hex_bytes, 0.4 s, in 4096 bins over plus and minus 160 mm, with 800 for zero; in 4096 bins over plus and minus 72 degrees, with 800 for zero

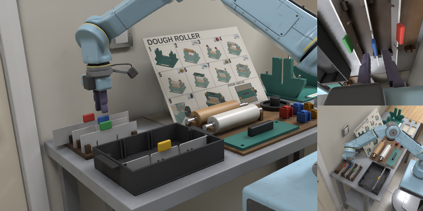R -166 265 966, 0 100 0, -59 0 81, 22. Camera 1231, -2 27 96, 100 6 0

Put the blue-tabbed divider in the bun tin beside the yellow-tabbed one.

7EB818913800800800B18
